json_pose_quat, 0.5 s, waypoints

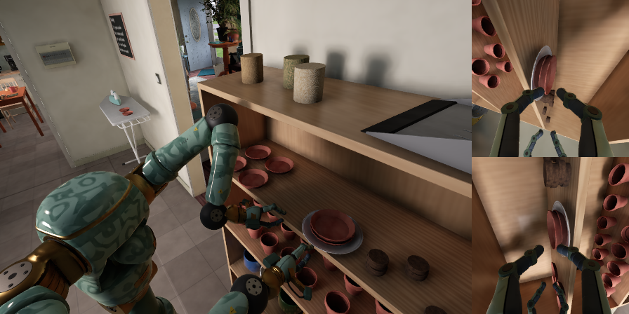R 480 110 68, 50 84 -21, -11 -18 -98, 14, tips 0 -13 97, 0 12 97. L 403 196 70, 83 49 -28, 22 18 96, 13, tips 0 12 96, 0 -12 97. Camera 492 -251 538, -34 78 -53, 93 35 -9
{"right": {"position": [0.480, 0.110, 0.068], "rotation": [0.607, -0.749, 0.208, -0.165], "gripper": 0.014, "thumb": [0.000, -0.013, 0.097], "index": [0.000, 0.012, 0.097]}, "left": {"position": [0.403, 0.196, 0.070], "rotation": [0.309, 0.383, 0.701, 0.516], "gripper": 0.013, "thumb": [0.000, 0.012, 0.096], "index": [0.000, -0.012, 0.097]}}

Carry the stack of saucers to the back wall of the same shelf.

{"right": {"position": [0.480, 0.110, 0.051]}, "left": {"position": [0.402, 0.196, 0.054]}}
